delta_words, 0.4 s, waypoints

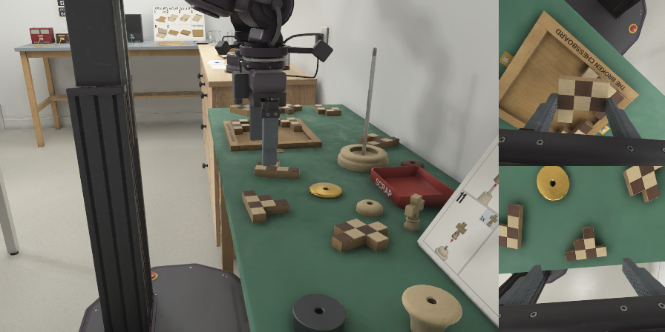R 21 213 630, 0 100 0, 14 0 -99, 110. L -2 244 1038, 0 100 0, -68 0 73, 64. Base. Camera 325, 0 37 93, 100 0 0

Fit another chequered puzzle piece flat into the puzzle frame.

R near 1 L right 6 down 10 near 63 cw 31 close 12 B500500500
